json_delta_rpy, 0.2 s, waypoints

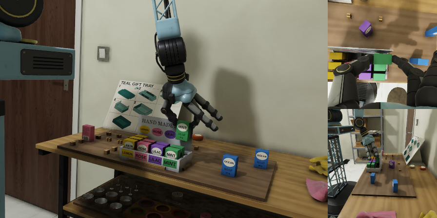R 576 -239 952, 47 2 -88, 13 -99 4, 44, tips 0 -34 175, 30 125 157, 0 33 179, -30 125 157. Base. Camera -335 -731 1155, 83 53 -15, 55 -83 8

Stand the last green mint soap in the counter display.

{"arm": {"position": {"x": -0.5, "y": 1.8, "z": -3.1}, "rotation": {"roll": -1.1, "pitch": -0.3, "yaw": -1.0}, "grip": 0.19, "thumb": {"thumb_x": 0.0, "thumb_y": 5.3, "thumb_z": -1.2}, "index": {"index_x": 0.0, "index_y": -0.1, "index_z": 0.1}, "middle": {"middle_x": 0.0, "middle_y": -6.0, "middle_z": -0.9}, "ring": {"ring_x": 0.0, "ring_y": 0.5, "ring_z": -0.5}}}
